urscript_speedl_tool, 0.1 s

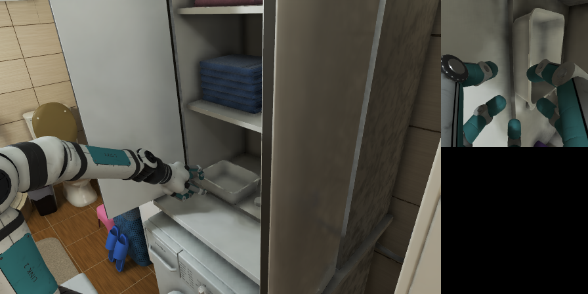R -120 551 846, 45 66 60, 89 -35 -28, 69, tips 0 -43 147, 35 -12 148, 22 30 148, -28 38 149, -18 -6 145. Camera 660, -2 44 90, 100 5 0

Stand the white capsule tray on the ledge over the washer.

speedl(in_tool([0.020, 0.012, 0.048, -0.07, -0.02, 0.25]), a=5)
rq_move(152)
set_thumb([0.000, 0.000, 0.000])
set_index([0.000, 0.000, 0.000])
set_middle([0.000, 0.000, 0.000])
set_ring([0.000, 0.000, 0.000])
set_little([0.043, 0.012, -0.032])
